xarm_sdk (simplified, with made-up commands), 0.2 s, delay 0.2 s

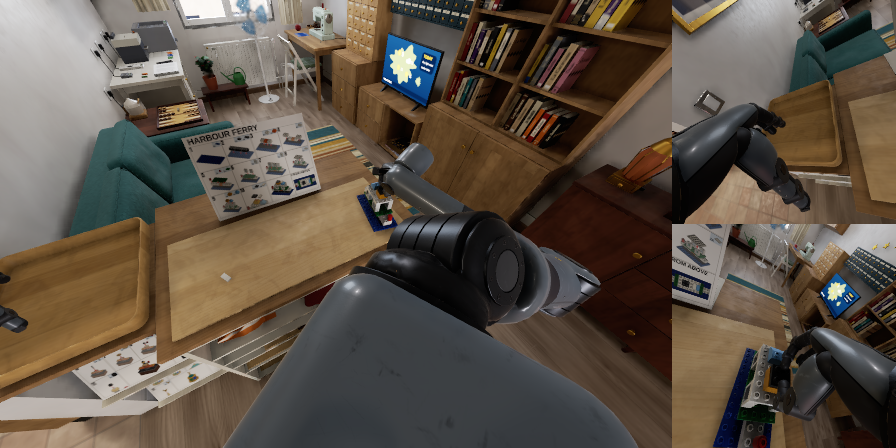R 261 -645 133, 7 3 -100, 52 -85 2, 7, tips 17 29 107, 25 61 109, 6 45 65, -14 43 58. L 596 108 312, 0 0 -100, -100 0 0, 96, tips 17 13 122, 29 -106 123, 6 -107 125, -18 -107 121. Base. Head -58 51. Camera 90 -64 658, 34 -53 -78, -85 -53 0
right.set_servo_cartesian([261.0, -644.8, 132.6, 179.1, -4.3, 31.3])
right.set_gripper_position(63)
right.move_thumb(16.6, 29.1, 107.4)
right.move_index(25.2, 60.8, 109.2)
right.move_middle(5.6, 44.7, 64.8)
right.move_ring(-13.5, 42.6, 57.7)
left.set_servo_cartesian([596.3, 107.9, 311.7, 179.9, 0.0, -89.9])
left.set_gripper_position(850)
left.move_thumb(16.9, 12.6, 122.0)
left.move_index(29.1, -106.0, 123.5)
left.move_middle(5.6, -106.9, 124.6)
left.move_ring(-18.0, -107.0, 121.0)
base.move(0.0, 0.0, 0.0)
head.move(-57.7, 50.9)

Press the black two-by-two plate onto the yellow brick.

right.set_servo_cartesian([261.5, -644.5, 123.2, 179.2, -4.4, 31.4])
right.set_gripper_position(0)
right.move_thumb(17.9, 32.8, 106.5)
right.move_index(25.2, 55.7, 106.9)
right.move_middle(5.6, 44.7, 64.7)
right.move_ring(-13.4, 42.1, 58.0)
left.set_servo_cartesian([596.6, 107.5, 311.5, 179.9, 0.0, -89.9])
